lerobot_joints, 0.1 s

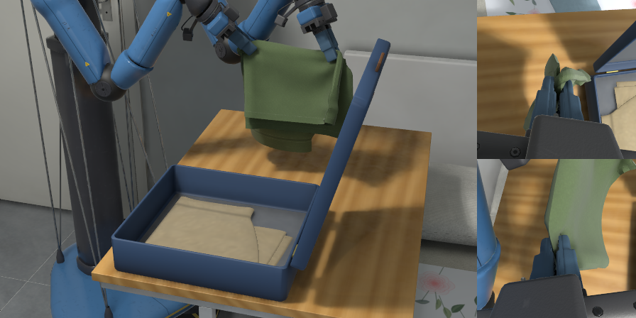R joints -38 21 127 11 -102 0, 464 140 348, 44 58 -69, 73 -67 -11, 7. L joints 2 33 112 -1 -111 11, 646 243 348, 55 3 -83, 21 -97 10, 8. Torso joints 716. Base. Camera 1639 -1017 886, -64 61 -46, 69 72 -1
{"right_j1.pos": -38.3, "right_j2.pos": 20.7, "right_j3.pos": 126.8, "right_j4.pos": 10.9, "right_j5.pos": -101.7, "right_j6.pos": 0.3, "right_grip.pos": 7, "left_j1.pos": 2.5, "left_j2.pos": 33.1, "left_j3.pos": 111.6, "left_j4.pos": -0.6, "left_j5.pos": -111.0, "left_j6.pos": 11.0, "left_grip.pos": 8, "t1.pos": 715.9, "forward.pos": 0.0, "left.pos": 0.0, "turn_left.pos": 0.0}

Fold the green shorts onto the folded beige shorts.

{"right_j1.pos": -38.4, "right_j2.pos": 20.4, "right_j3.pos": 127.7, "right_j4.pos": 11.0, "right_j5.pos": -102.0, "right_j6.pos": 0.3, "right_grip.pos": 5, "left_j1.pos": 2.3, "left_j2.pos": 32.9, "left_j3.pos": 112.3, "left_j4.pos": -0.9, "left_j5.pos": -111.3, "left_j6.pos": 11.0, "left_grip.pos": 8, "t1.pos": 716.0, "forward.pos": -4.4, "left.pos": -2.8, "turn_left.pos": 0.0}
